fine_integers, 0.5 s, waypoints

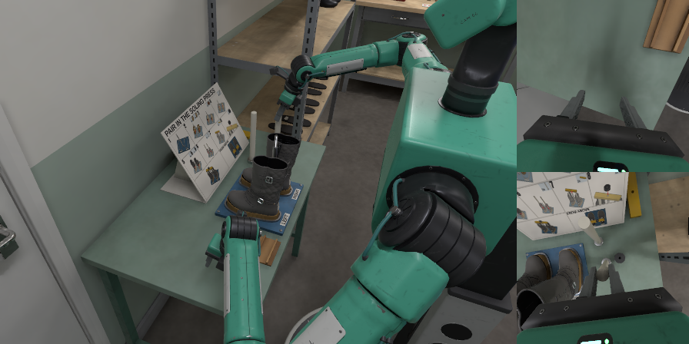R 527 -464 233, 33 1 -94, 2 -100 -1, 21. L 477 134 76, 30 -8 -95, -95 -5 -30, 67. Base. Camera 198 667 906, 26 -73 -63, -93 -36 4
52678,-46362,23328,-30878,-274,-5258,2137,47719,13435,7562,-21354,20519,-4103,6694,0,0,0

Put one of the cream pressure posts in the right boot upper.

50871,-43220,39438,-30963,-306,-5306,12,47701,13445,7568,-21364,20522,-4126,6694,20,6,3
